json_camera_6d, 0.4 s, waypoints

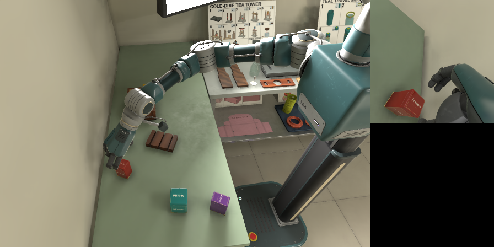R -231 118 800, -33 54 78, -36 69 -63, 57, tips 15 11 124, 24 83 125, 6 83 125, -10 40 66, -21 39 60. Base. Camera 787, 0 -67 -74
{"arm": {"position": [-0.231, 0.118, 0.800], "rotation": [0.875, 0.484, 0.035, -0.357, 0.691, -0.628], "gripper": 0.057, "thumb": [0.015, 0.011, 0.124], "index": [0.024, 0.083, 0.125], "middle": [0.006, 0.083, 0.125], "ring": [-0.010, 0.040, 0.066], "little": [-0.021, 0.039, 0.060]}, "base": [0.000, 0.000, 0.000]}

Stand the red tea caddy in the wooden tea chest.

{"arm": {"position": [-0.232, 0.147, 0.834], "rotation": [0.879, 0.476, 0.036, -0.350, 0.693, -0.630], "gripper": 0.057, "thumb": [0.015, 0.012, 0.124], "index": [0.024, 0.081, 0.125], "middle": [0.006, 0.081, 0.125], "ring": [-0.010, 0.040, 0.066], "little": [-0.021, 0.039, 0.060]}, "base": [0.000, 0.000, 0.000]}
